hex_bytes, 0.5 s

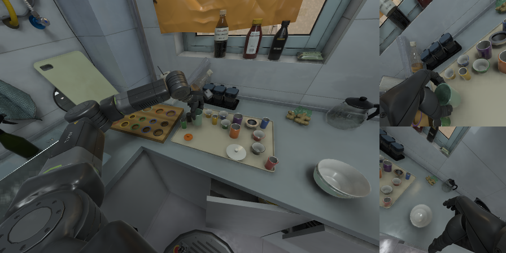R 412 219 99, 0 100 0, 52 0 86, 96, tips 15 -12 123, 21 106 124, 4 106 125, -13 107 122, -28 104 102. L 3 391 485, 0 100 0, -44 0 -90, 49, tips 15 -14 124, 24 -78 125, 6 -78 125, -10 -40 60, -21 -40 54. Base. Head 32 37. Camera 1273, -6 70 71, 100 8 0

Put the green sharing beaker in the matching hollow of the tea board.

800800800800800800000800800800800800800800800800800800800800800800808801783800800800A487F48028018008008008008008008017F57EA7F97ED7E6800800800800800
